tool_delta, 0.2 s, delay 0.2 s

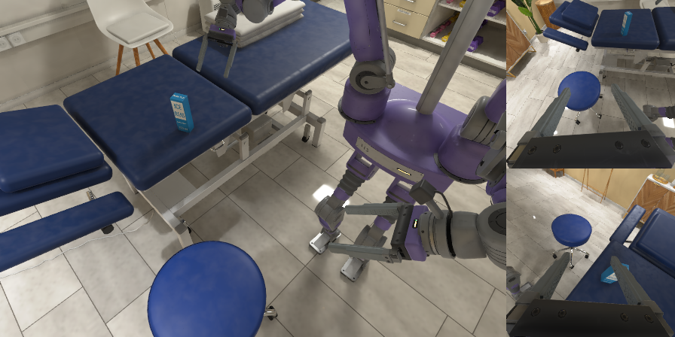R -135 539 854, -26 60 -76, -96 -13 23, 80. L 165 497 264, -70 60 38, 49 2 87, 80. Camera 1502, -1 77 63, 100 1 0

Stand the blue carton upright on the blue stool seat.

R455574518499489514500 L500500500
